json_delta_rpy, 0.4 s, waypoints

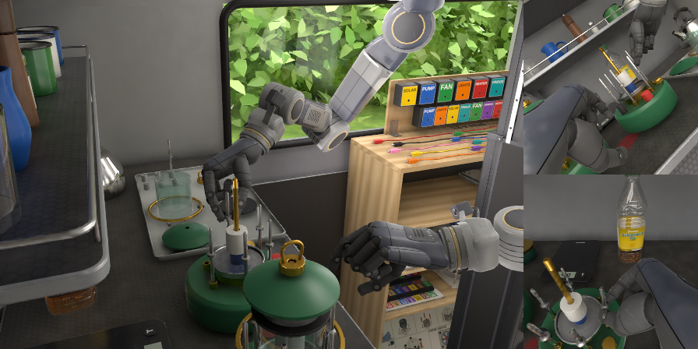R 569 -102 135, 25 59 -76, 93 -38 1, 1, tips 15 35 124, 16 58 126, 7 44 66, -10 42 59, -22 41 54. L 459 88 88, 52 -37 -77, -63 44 -64, 29, tips 15 -16 124, 15 -77 125, 6 -44 74, -10 -40 66, -21 -39 59. Base. Camera 858 524 503, -45 -80 -40, -87 50 0

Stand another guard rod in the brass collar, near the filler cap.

{"right": {"position": {"x": -0.9, "y": 0.3, "z": -2.9}, "grip": 0.00, "thumb": {"thumb_x": 0.6, "thumb_y": 6.0, "thumb_z": -1.7}, "index": {"index_x": 0.9, "index_y": -6.0, "index_z": -1.9}, "middle": {"middle_x": 0.0, "middle_y": 0.0, "middle_z": 0.2}, "ring": {"ring_x": -0.1, "ring_y": 0.1, "ring_z": 0.0}, "little": {"little_x": 0.3, "little_y": 0.0, "little_z": 0.0}}, "left": {"position": {"x": -0.1, "y": 0.0, "z": 0.1}, "thumb": {"thumb_x": -0.2, "thumb_y": -0.2, "thumb_z": 0.0}, "index": {"index_x": 0.0, "index_y": -0.1, "index_z": 0.0}, "middle": {"middle_x": 0.0, "middle_y": 0.0, "middle_z": -0.1}, "ring": {"ring_x": 0.0, "ring_y": 0.0, "ring_z": -0.1}, "little": {"little_x": 0.3, "little_y": 0.0, "little_z": 0.1}}, "base": {"forward": 0.1, "left": 0.0, "turn_left": 0.0}}
